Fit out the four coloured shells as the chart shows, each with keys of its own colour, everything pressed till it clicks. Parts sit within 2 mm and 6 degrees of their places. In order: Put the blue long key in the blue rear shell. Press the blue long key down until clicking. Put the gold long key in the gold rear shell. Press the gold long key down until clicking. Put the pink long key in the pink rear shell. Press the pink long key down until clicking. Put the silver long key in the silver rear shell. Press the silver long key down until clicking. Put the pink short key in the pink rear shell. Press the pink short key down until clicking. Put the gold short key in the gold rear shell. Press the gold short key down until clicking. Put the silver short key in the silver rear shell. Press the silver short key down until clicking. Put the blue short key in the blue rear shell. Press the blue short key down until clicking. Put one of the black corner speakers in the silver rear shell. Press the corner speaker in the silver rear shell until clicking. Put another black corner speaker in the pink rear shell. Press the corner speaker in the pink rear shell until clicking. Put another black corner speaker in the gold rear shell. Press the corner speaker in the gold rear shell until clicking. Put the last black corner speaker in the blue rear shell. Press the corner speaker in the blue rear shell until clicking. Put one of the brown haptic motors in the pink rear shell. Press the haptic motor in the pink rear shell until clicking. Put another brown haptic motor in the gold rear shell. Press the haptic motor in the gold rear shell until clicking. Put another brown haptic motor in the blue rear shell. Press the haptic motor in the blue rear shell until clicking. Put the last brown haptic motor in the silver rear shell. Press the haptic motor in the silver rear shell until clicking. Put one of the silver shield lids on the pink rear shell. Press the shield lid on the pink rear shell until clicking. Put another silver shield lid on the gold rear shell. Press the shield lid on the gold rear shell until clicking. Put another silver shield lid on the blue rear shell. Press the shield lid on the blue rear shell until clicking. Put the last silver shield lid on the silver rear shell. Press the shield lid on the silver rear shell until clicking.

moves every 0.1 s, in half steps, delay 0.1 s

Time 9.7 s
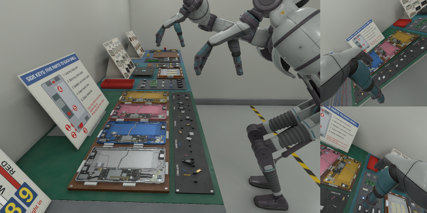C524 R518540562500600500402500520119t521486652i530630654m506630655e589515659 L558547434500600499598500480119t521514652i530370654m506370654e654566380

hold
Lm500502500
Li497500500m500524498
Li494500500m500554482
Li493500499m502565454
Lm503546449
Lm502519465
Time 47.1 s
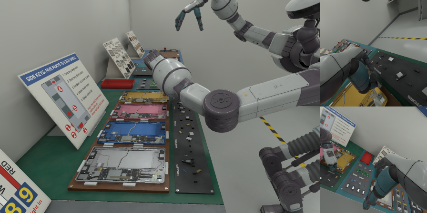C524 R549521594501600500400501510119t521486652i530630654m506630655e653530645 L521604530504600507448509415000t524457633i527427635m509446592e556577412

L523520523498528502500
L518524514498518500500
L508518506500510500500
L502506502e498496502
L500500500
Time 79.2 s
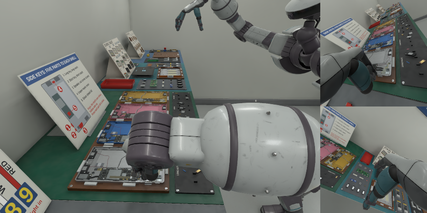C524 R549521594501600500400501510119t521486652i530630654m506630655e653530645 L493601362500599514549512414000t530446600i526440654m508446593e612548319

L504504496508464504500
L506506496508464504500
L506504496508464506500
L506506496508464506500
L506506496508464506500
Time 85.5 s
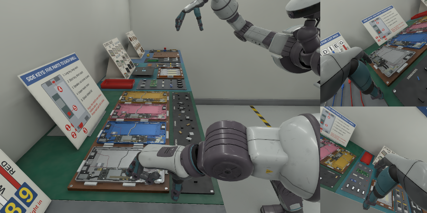C524 R549521594500600500400501510119t521486652i530630654m506630655e654530645 L499600356480596521589527462073t522505653i522376654m508446593e643546307

L492500508498522498500t500490500i500510500
L492500508498522498500t500490499i500510500
L490500510496520498500t500490495i500510500e468500509
L490498512496520500500t501489488i500510495e468496509
L488498514498520500500t503489482i502510489
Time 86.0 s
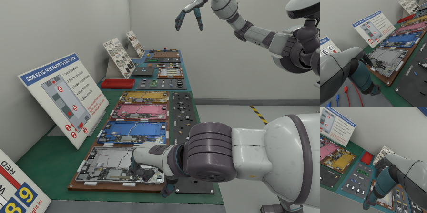C524 R549521594501600500400501510119t521486652i530630654m506630655e654530645 L497600358486597522580524445048t521487652i521392654m508446593e635547309

L488500512498520498500t502495489i503509485
L488500514496520498500t501496492i503509486
L488500514496520498500t500497497i501504492
L488502516496520500500t500498498i499498503
L488502514498520500500t500496499i499500502m500500499
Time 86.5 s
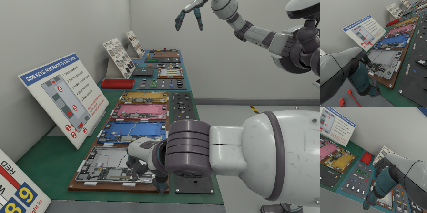C524 R549521594501600500400501510119t521486652i530630654m506630655e653530645 L494600361490597521569522431027t524475634i525409635m508446593e627547312

L488502514498520498500t500502500i500502498m501500500
L488500516496520498500t500502502i500500499m500500501
L488502516496520500500t500498500i500502498m500500499
L488502516496520500500t501494498i501505498m500501496
L490504514496520500500t500494497i501506497
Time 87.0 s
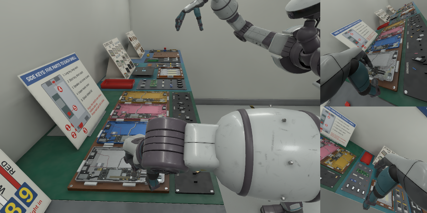C524 R549521594501600500400501510119t521486652i530630654m506630655e653530645 L491601365494598520555520419027t524475634i524408637m509446593e617549316

L490504514498520500500t500502500i500499500m500500502
L490508512498518500500
L490512512496520500500e465498521
L492516510496518500500i500499500
L492518510498516500500
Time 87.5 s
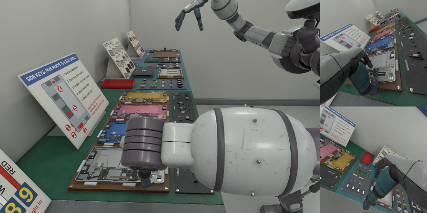C524 R549521594501600500400501510119t521486652i530630654m506630655e653530645 L489602368497598518539518410025t524474633i525410635m509446593e608550321

L496522506498510500500
L498522504
L500514500
hold
hold
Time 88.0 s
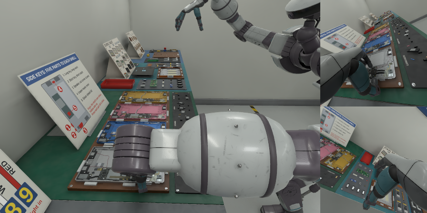C524 R549521594501600500400501510119t521486652i530630654m506630655e653530645 L488607370498599517532517407026t524474633i525410635m509446593e604551324

L500500500
L500504500
L502508500
L502510500
L502510500
L502508500
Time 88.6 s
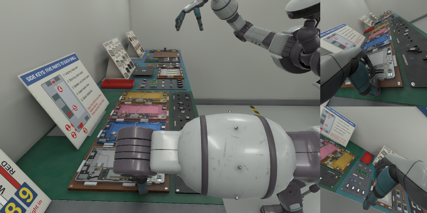C524 R549521594501600500400501510119t521486652i530630654m506630655e653530645 L488608370498599517532517407026t524474633i525410635m509446593e604552324

hold
L506502500
L510500500
L512500498
L510500500
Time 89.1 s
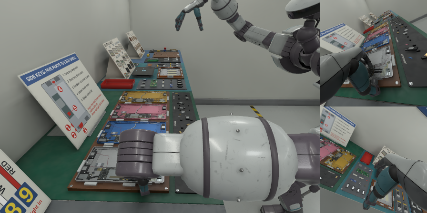C524 R549521594501600500400501510119t521486652i530630654m506630655e653530645 L489610370498599517532517407026t524474633i525410635m509446593e606552323

L510500500
L512500500
L512500500500500498500
L512500500
L512500498
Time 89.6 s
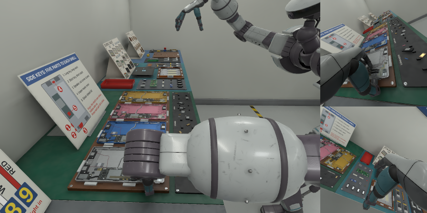C524 R549521594501600500400501510119t521486652i530630654m506630655e653530645 L492610370499599517532516407026t524474633i525410635m509446593e608552322

L512500498
L512500500
L510500500
L510500498
L512502498
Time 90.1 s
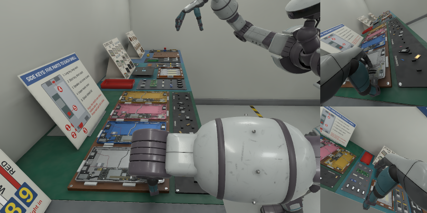C524 R549521594501600500400501510119t521486652i530630654m506630655e653530645 L495610370499599517532516407026t524474633i525410635m509446593e611552320

L512502500
L512500500
L512500500
L512500498
L512500500e510494494
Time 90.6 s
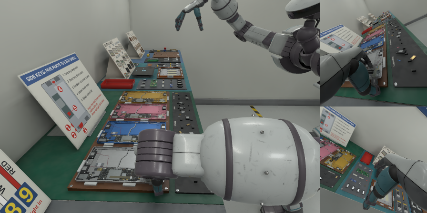C524 R549521594501600500400501510119t521486652i530630654m506630655e653530645 L498610369499599517532516407026t524474633i525410635m509446593e614552318

L512500500e508488494
L512500498e510494494
L512500498
L510500500
L504496500
